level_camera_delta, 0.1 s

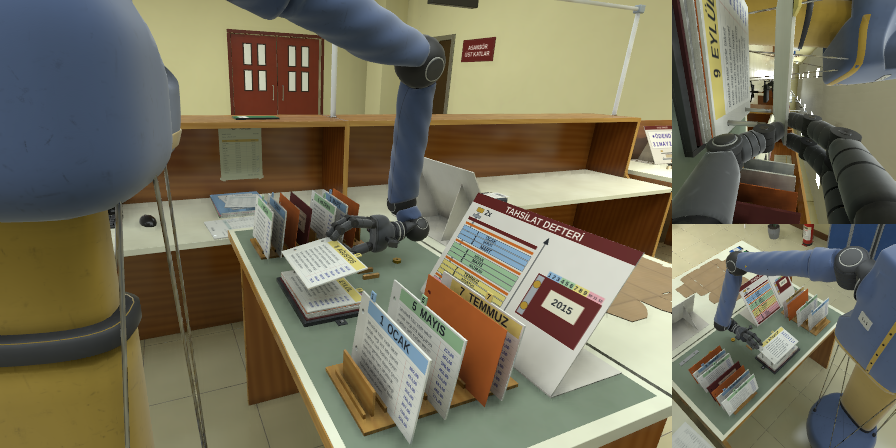R 10 415 1069, -92 0 -39, 0 -100 0, 0, tips 0 -10 176, 15 11 178, -15 10 178. Base. Camera 1333, 1 33 94, 100 -3 0

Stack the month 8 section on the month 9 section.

R499513500500500500500t500523488i500482491m500480490 B500500500
